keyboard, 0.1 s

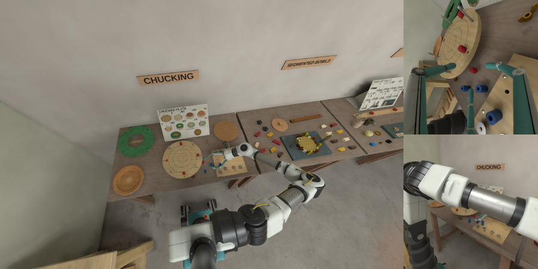R 44 959 369, -82 57 -4, 57 82 3, 84, tips 0 -49 200, 42 24 200, -42 24 200. Base. Head -10 58. Camera 1005, 0 85 53, 100 1 0

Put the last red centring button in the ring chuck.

> a7 f4
